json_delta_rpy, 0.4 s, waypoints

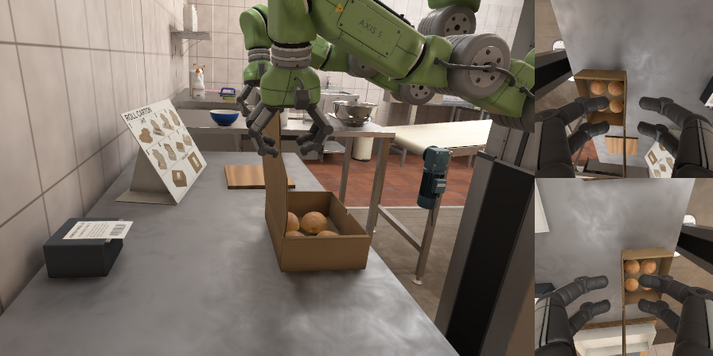R 581 -171 256, -8 24 -97, -100 1 9, 37, tips 18 -26 131, 18 26 131, -18 26 130, -18 -26 130. L 583 185 257, -8 -24 -97, 100 -1 -8, 36, tips 19 26 131, 18 -26 131, -18 -27 131, -18 27 131. Base. Camera 702 750 404, -14 -93 -33, -99 13 5

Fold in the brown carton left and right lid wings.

{"right": {"position": {"x": 3.1, "y": 1.3, "z": -2.9}, "rotation": {"roll": 0.0, "pitch": 0.0, "yaw": -0.1}, "thumb": {"thumb_x": 0.0, "thumb_y": -0.1, "thumb_z": -0.3}, "index": {"index_x": 0.0, "index_y": 0.4, "index_z": 0.3}, "middle": {"middle_x": 0.0, "middle_y": 0.1, "middle_z": 0.3}, "ring": {"ring_x": 0.0, "ring_y": 0.3, "ring_z": 0.1}}, "left": {"position": {"x": 4.2, "y": 0.4, "z": -3.0}, "rotation": {"roll": 0.0, "pitch": 0.1, "yaw": 0.2}, "thumb": {"thumb_x": 0.0, "thumb_y": -1.0, "thumb_z": 0.0}, "index": {"index_x": 0.0, "index_y": -0.3, "index_z": 0.1}, "middle": {"middle_x": 0.0, "middle_y": -0.3, "middle_z": 0.1}, "ring": {"ring_x": 0.0, "ring_y": -0.6, "ring_z": 0.3}}}
